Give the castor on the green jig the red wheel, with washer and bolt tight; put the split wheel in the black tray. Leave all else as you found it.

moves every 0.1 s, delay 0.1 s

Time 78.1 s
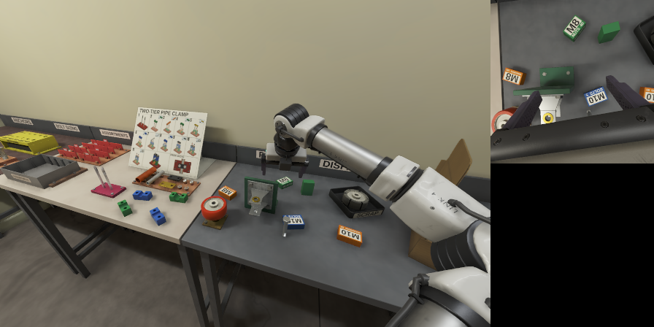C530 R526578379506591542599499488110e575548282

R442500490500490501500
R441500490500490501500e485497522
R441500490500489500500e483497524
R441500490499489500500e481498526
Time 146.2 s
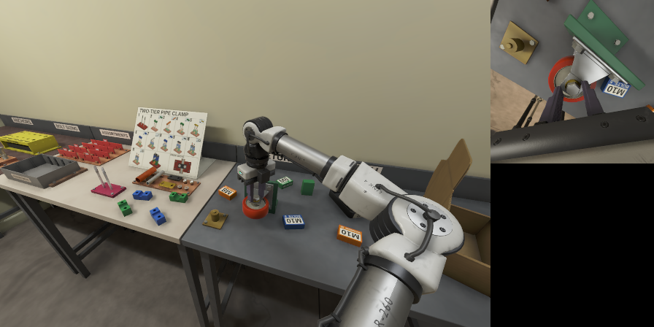C530 R506593367500600500578500563032e565554300

R500500500500442500500
R500500500500442500500e500501501
R500501500500442500500e499497500
R501500500500442500500
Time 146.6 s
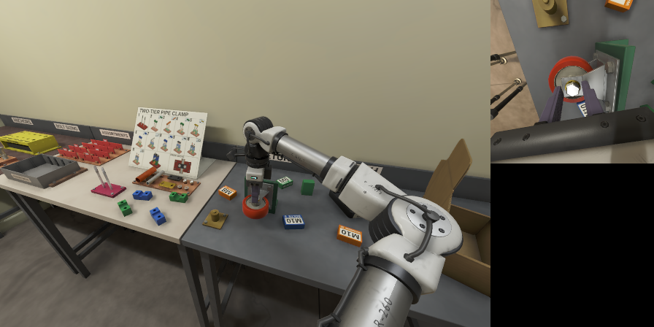C530 R506593367500600500508500600032e566554300

R500500500500442500500e500503501
R500500500500442500500e500499500
R500500500500442500500
R500499500500442500500e500501500
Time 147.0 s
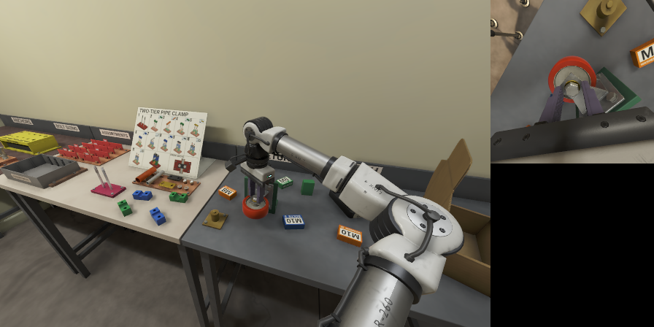C530 R506594367500600500434500575032e566554300

R500500500499442500500e499497499
R500501500499442500500
R500500500500454500500
R500500500500475501500
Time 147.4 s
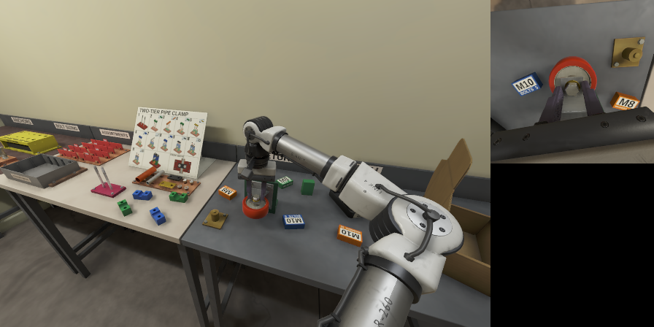C530 R507593367500600500400500505032e565554300

R500500500500492500500
hold
R500500500500500500468
R500500500
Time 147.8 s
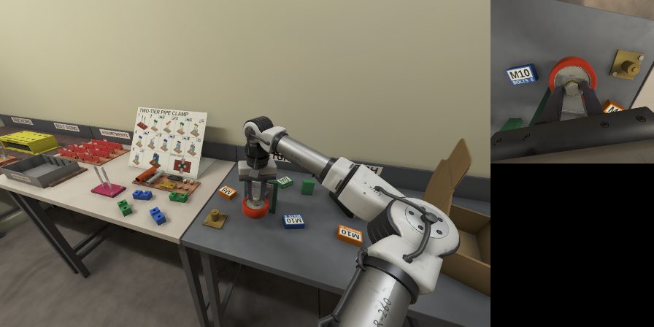C530 R507593367500600500400500492032e566555301

hold
hold
hold
hold
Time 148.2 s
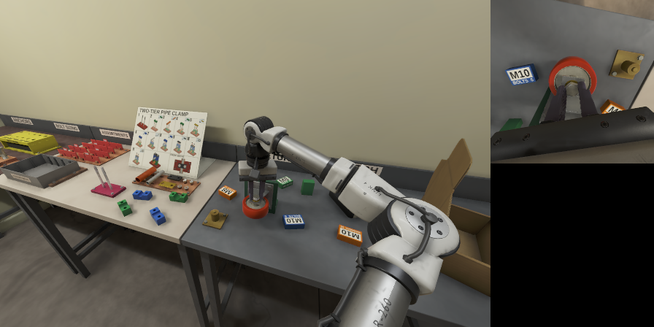C530 R507593367500600500400500492021e566556301

hold
hold
R500500500500512500500
R500500500500533500500
R500500500500549500500
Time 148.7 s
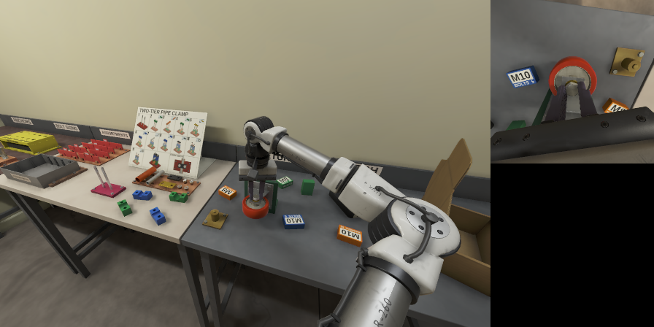C530 R507593367500600500400500503020e566555300

R500500500500555500500
R500500500500556499500e498482494
R500500500500557499500
R500500500500557499500
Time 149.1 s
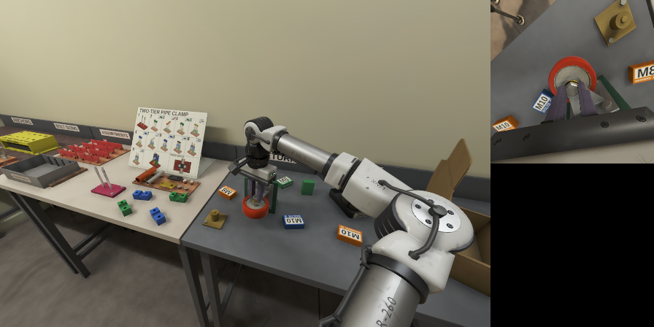C530 R506593367500600500429500571020e565550299

R500500500500556499500
R500500500500556499500e498495499
R500500500499556499500
R500500500499557499500e499498500
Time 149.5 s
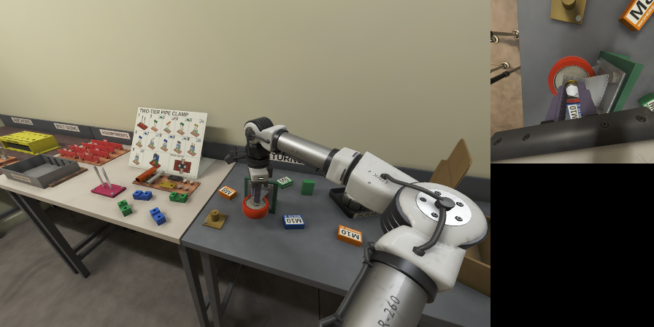C530 R506593367500600500500500600020e564545297

R500500500499557500500e499500501
R500500500499556500500e499499501
R500500499499556500500e500503502
R500500499499557500500
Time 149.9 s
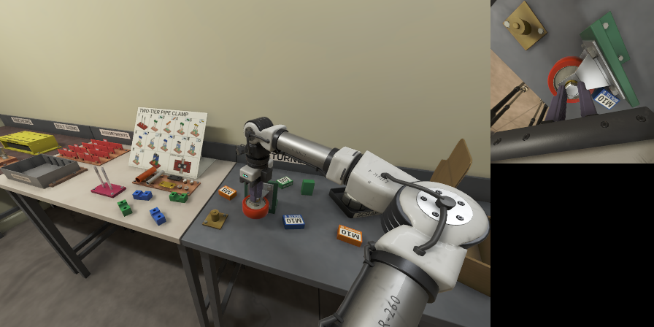C530 R506594367500600501570500571020e564545296

R500500499499557500500e500504502
R500500499499556500500e500502501
R500500499499556500500
R500500499499556500500e500501501
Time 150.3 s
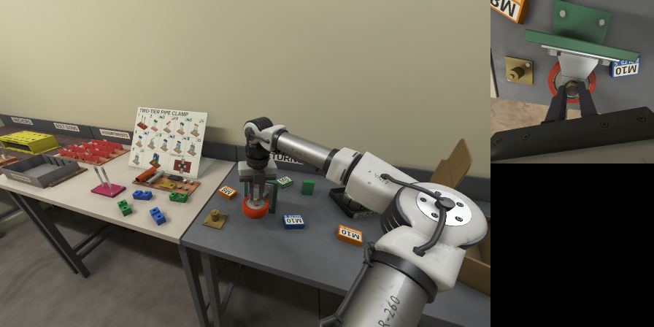C530 R507593367500600501600500501020e564545297

R500500499499557500500
R499500499499557500500e501506503
R499500499499557500500e500502501
R499500499500556500500
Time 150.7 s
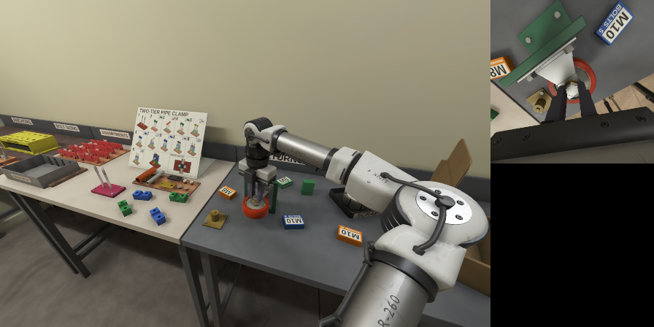C530 R507594367500600501571500430020e564544297

R500500499500556500500e500501500
R500500500500544500500
R499500500500524500500
hold
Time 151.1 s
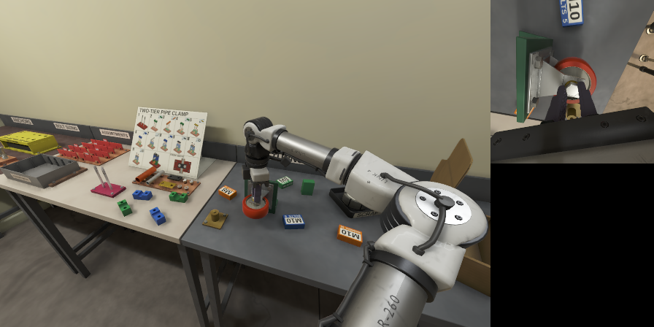C530 R507594367500600500512500401020e564545297

hold
hold
R499500500500500501512
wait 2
R499500500500499500500
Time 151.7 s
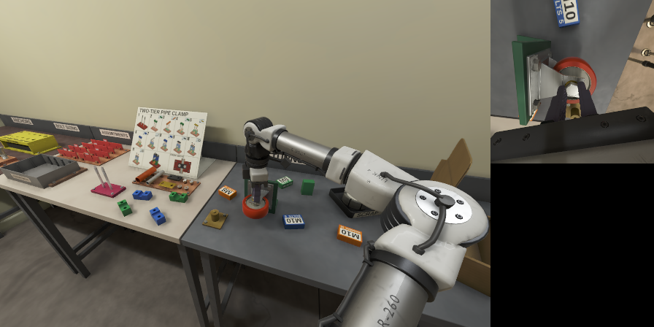C530 R507594367500600500509500400022e564544297

R500500500
hold
R501500500500490500500
R500500500500471500500
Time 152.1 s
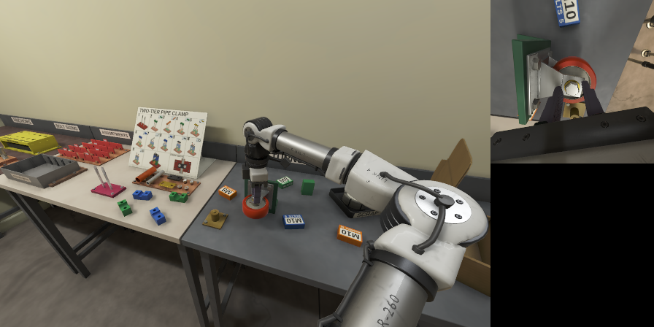C530 R506594367500600500510500401032e564544297

R500500500500456501500e504516505
R500500500500450501500
R500500500500450500500
R500500500500450500500
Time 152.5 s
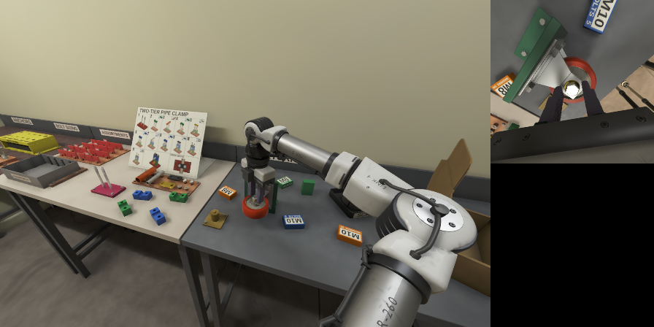C530 R507594367499600500564501423032e565549298

R499500500500450500500
R500501500500450500500
R500501500500450500500e500500500
R500500500500450500500
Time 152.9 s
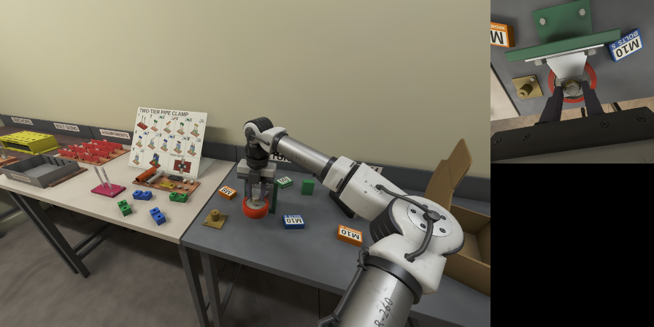C530 R506594367500600500598500482032e566554300

R501499500500450500500
R500500500500449500500e501503500
R500500500500460500500e500493497
R500500499500479500500
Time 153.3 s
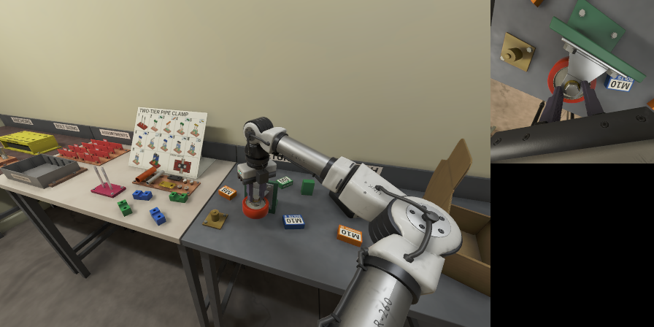C530 R506594367500600500587500549032e566555300

hold
hold
R500500501500500500468
hold
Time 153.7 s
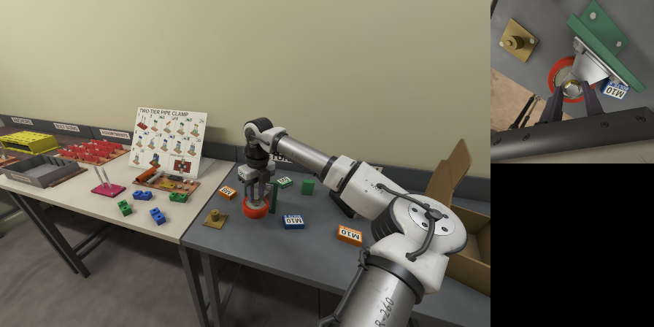C530 R507594367500600500582500558032e565553299

hold
hold
hold
hold
R500500500500507500500
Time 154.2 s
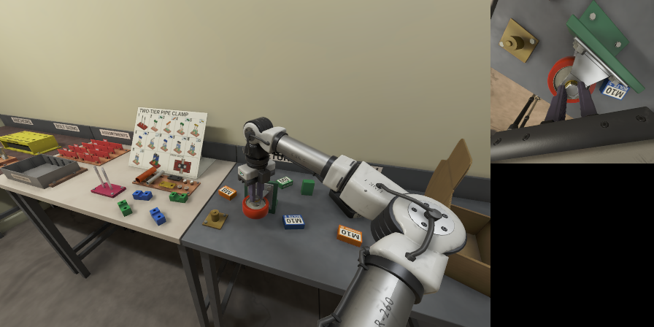C530 R507594367500600500581500558020e565553300

R500500500500520500500
R500500500500531500500
R500500500500535500500
R500500500500535500500
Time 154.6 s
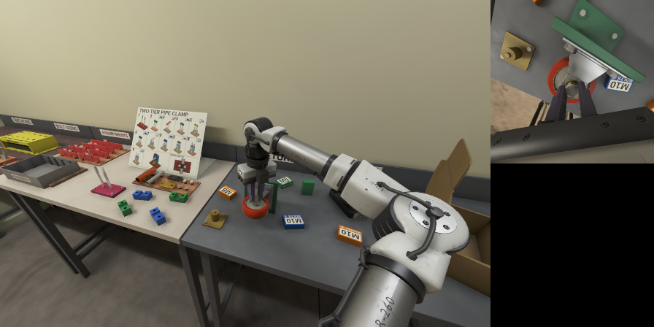C530 R507594367500600500593500538020e565551299

R500500500500535500500
R500500500500528500500
R500500500500515500500
hold
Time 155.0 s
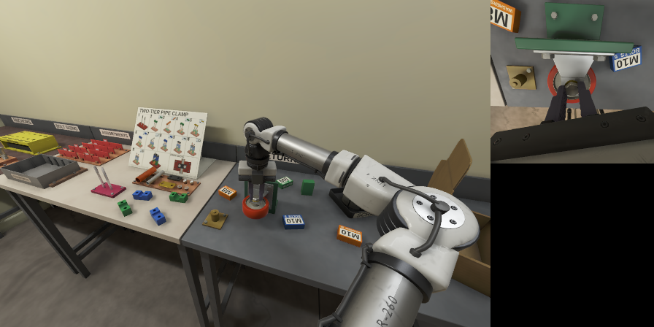C530 R507594367500600500600500492020e565547298

hold
R500500500500513500500
R500500500500527500500
R500500500500535500500
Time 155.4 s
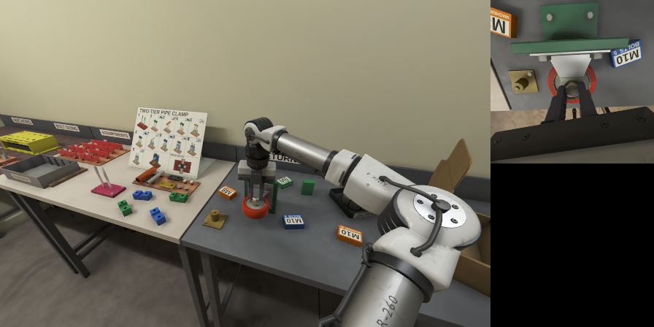C530 R507594367500600500599500483020e564547297

R500500500500535500500e500501500
R500500500500536500500e501504501
R500500500500535500500
R500500500500525500500
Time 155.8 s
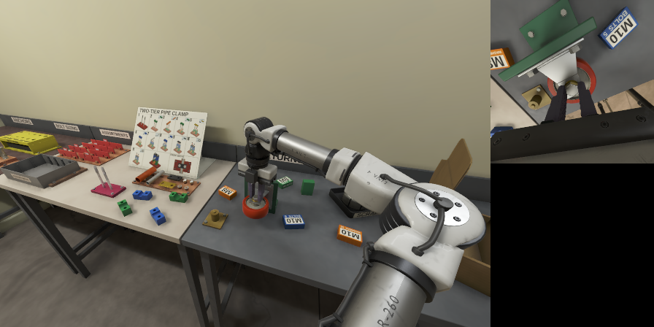C530 R507594367500600500581500441020e564546297

hold
R500500500
hold
hold
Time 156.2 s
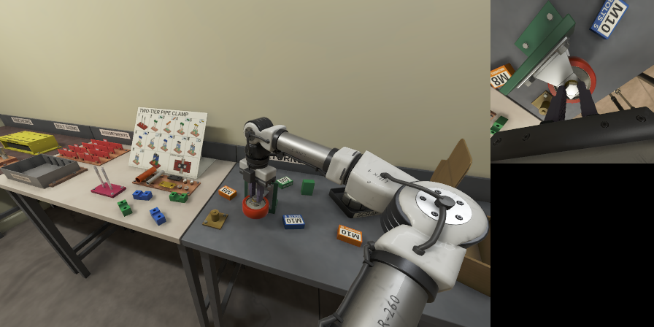C530 R506594367500600500569500427021e564544297

R500500500500504500525
hold
hold
hold
hold
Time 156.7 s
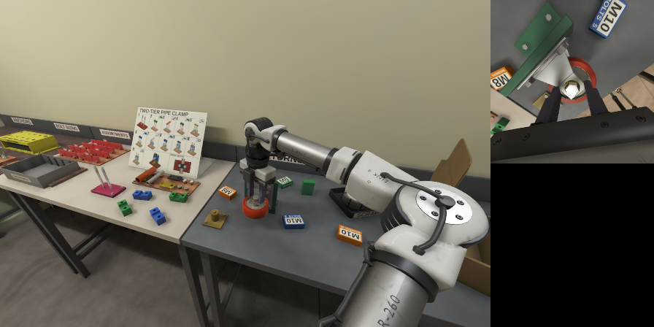C530 R506594367500600500567500426046e564544296

hold
R500495500
R500487500
R499476497502500500540
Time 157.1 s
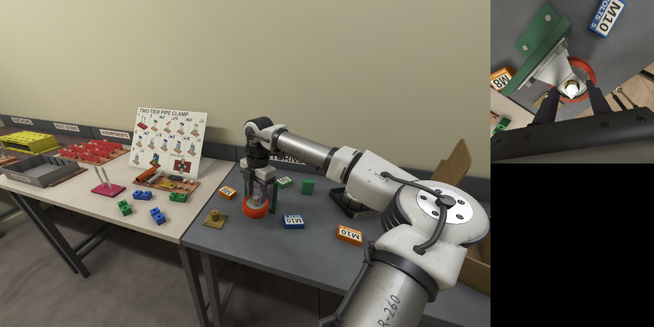C530 R507593367500600500566500425046e564544296

R499467491505500499540e504495492
R499466482510500499540e513499482
R499472473515500499540e519498470
R498479468518500499540e522501465
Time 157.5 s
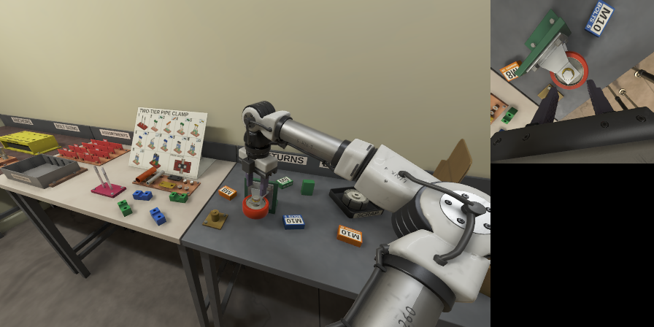C530 R506581362500600510566507425056e566542293

R497481467518500499540e522509469
R498484471516500499532e518510474
R499488478512500499500
R499493486507500499500
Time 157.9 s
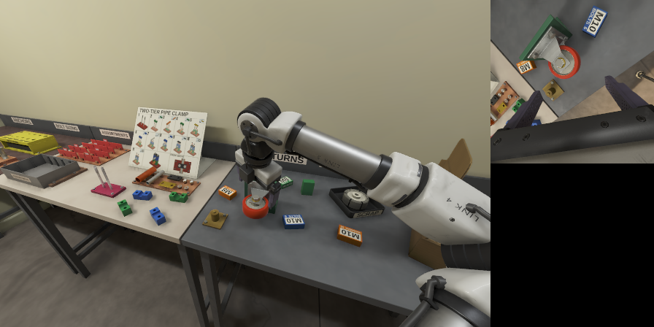C530 R505573350502594533567524429110e574543280

R499497494503500500500
hold
hold
hold
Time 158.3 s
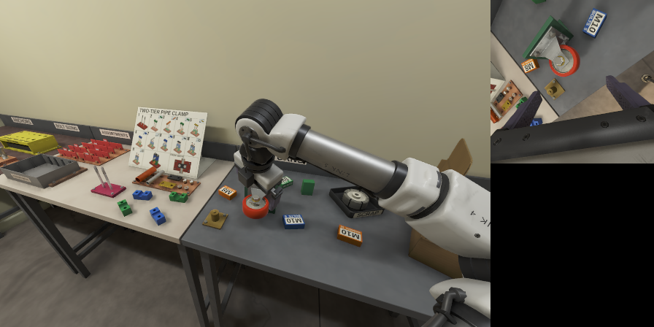C530 R505572347502593538567527430110e576543275

hold
hold
hold
hold
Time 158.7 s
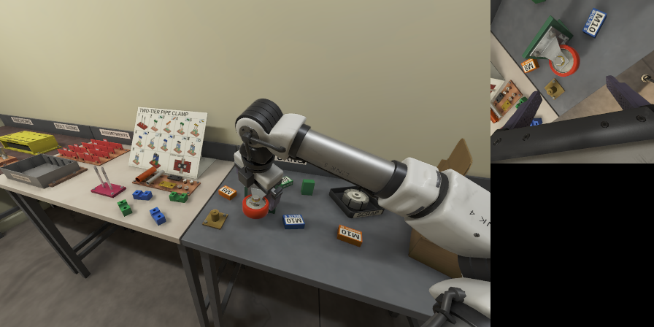C530 R505572347502593538567527430110e576544276

hold
hold
hold
hold
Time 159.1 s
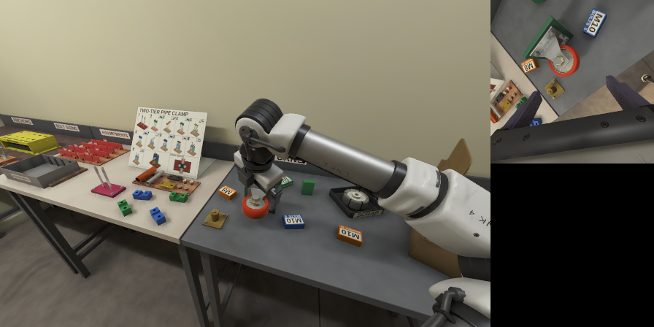C530 R505572347502593538567526430110e576544276

done
